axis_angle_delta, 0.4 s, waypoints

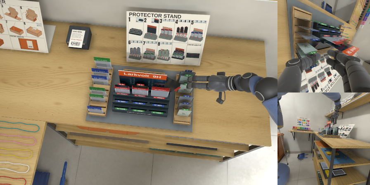R 885 -359 1091, 32 64 -69, 0 73 68, 18, tips 0 -21 176, 15 20 178, -15 19 178. Base. Camera 447 -66 2200, 36 -3 -93, -10 -100 0

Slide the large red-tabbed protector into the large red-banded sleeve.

position: 0.3 1.0 -3.6; rotation: 0.44 0.77 -0.47 20.1; gripper: 1.8; thumb: 0.0 0.0 0.0; index: 0.0 0.0 0.0; middle: 0.0 0.0 0.0
base: 0.0 0.0 0.0
